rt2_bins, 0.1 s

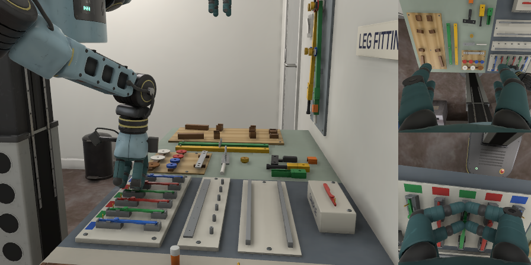R 268 -218 11, -8 -1 -100, -11 99 0, 0, tips 19 -6 109, 19 7 108, -19 8 109, -19 -8 109. L 434 125 409, 0 0 -100, 0 -100 0, 112, tips 19 66 131, 19 -66 131, -19 -66 131, -19 66 131. Base. Camera 515 -957 316, -13 97 -23, 99 13 -1

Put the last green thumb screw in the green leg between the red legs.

0 130 132 128 130 128 83 255 128 128 128 128 128 128 128 128 128 128 128 128 128 128 128 128 128 128 0 128 128 128 128 128 128 128 128 128 128 128 128 128 128 128
